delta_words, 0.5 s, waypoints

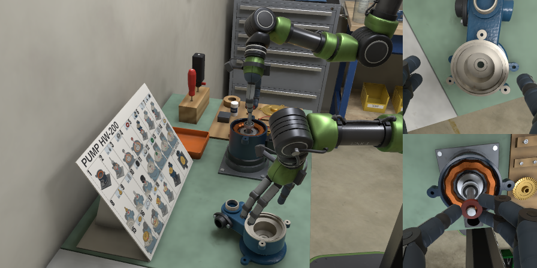R 157 536 1053, 1 100 1, 24 -1 97, 19, tips 0 -18 145, 12 18 147, -12 17 147. L 160 616 692, -29 96 -1, 70 22 68, 116, tips 0 67 146, 12 -66 147, -12 -66 147. Base. Camera 740, 1 52 85, 100 -2 0

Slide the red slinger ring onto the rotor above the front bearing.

R down 46 close 15t500502500i500498499m500497499 L right 0 tipaway 0 open 1t500500500i500500500m500500500 B500500500
